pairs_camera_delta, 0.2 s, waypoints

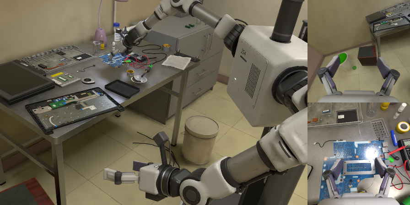R -221 -275 1772, -56 40 72, 65 -33 69, 86. L -83 164 744, -82 -6 58, 58 0 82, 96. Camera 1511, 10 -86 -50

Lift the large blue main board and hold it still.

R: position x=+0 y=-3 z=-1 rotation rx=+0.2 ry=-0.3 rz=-0.4 grip=-5 | L: position x=+0 y=+0 z=+0
